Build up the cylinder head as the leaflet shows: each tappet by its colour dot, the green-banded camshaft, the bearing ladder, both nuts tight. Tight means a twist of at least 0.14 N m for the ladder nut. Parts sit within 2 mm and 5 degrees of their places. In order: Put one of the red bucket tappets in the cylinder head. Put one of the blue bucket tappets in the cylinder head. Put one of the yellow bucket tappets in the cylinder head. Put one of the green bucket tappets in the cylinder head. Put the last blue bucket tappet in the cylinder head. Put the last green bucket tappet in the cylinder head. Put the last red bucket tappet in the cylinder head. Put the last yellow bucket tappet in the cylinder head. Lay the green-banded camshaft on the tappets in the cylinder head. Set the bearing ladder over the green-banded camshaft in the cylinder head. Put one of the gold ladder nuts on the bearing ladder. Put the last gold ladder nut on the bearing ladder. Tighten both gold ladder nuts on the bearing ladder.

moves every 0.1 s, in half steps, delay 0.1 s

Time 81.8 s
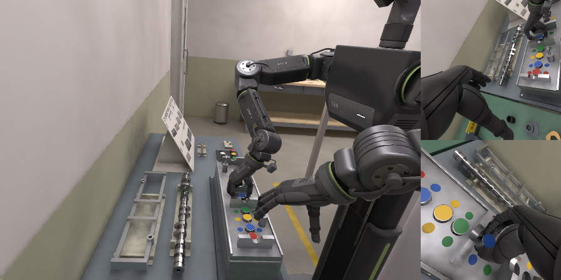C523 R535618415524597501403524497022t513520605i520555605m506556605r492535550l482534545e538529479 L540574337500600500578500437081t513510603i518411604m503410605r489410602l476412586e627515301

R508504503497500527500t499507498
R513504502498500537500
R514506501498500540500e506516471
R513506502499500528500
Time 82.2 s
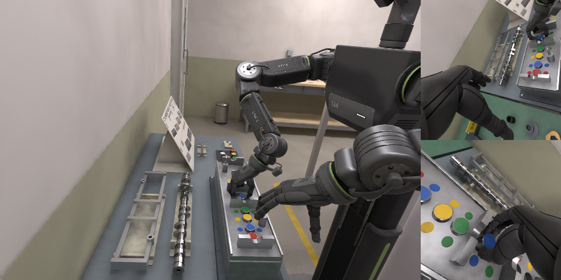C523 R535619415509600500400509497022t512520604i520554605m506556605r492535550l482534545e538531478 L540574337500600500578500437081t513510603i518411604m503410605r489410602l476412586e627515301

R507506502
hold
hold
hold
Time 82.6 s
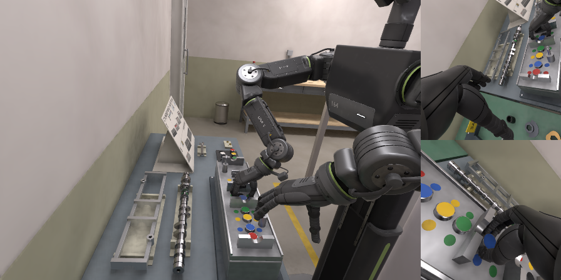C523 R536620415500600500400500497022t512520604i520554605m506556605r492535550l482534545e539533475 L540574337500600500578500437081t513510603i518411604m503410605r489410602l476412586e627514301

hold
Rt501505499i500498499m500498499
Rt500502500i500499500m500499500
Rt500499500i500501500m500501500
